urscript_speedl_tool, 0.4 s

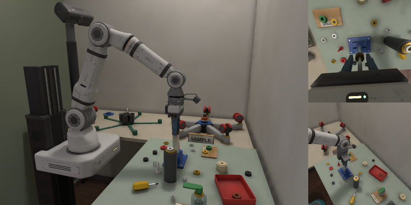R 90 320 865, -1 100 0, -30 -1 -95, 40. Camera 465, 0 22 98, 100 1 0

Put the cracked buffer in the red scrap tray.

speedl(in_tool([0.000, 0.000, -0.001, 0.00, 0.00, 0.00]), a=5)
rq_move(255)
